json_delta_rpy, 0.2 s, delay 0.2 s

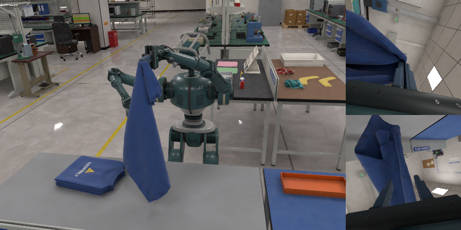R 434 -230 1167, 77 60 -22, -61 79 0, 50. L 616 -143 1558, 98 -20 3, -3 1 100, 2. Base. Camera 1876 243 1875, -89 -18 -41, -18 98 -4

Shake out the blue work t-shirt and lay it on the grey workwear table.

{"right": {"position": {"x": 0.3, "y": 0.1, "z": 0.2}}, "left": {"position": {"x": 0.5, "y": -0.1, "z": 0.0}, "grip": 0.00}}
